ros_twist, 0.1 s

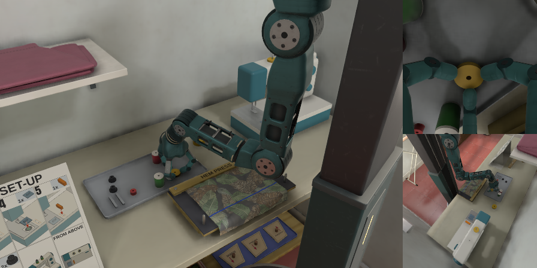R 419 49 7, 0 0 -100, -100 8 0, 31, tips 0 -26 136, 20 12 137, -19 11 136. Base. Camera -260 671 771, 56 -62 -55, -75 -66 -2

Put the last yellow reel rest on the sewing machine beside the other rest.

twist: {linear: {x: -0.001, y: 0.000, z: 0.092}, angular: {x: 0.00, y: 0.00, z: 0.00}}
gripper: {position: 0.017}
thumb: {thumb_x: 0.000, thumb_y: 0.000, thumb_z: 0.000}
index: {index_x: 0.000, index_y: 0.000, index_z: 0.000}
middle: {middle_x: 0.000, middle_y: 0.000, middle_z: 0.000}
cmd_vel: {linear: {x: 0.000, y: 0.000}, angular: {z: 0.00}}
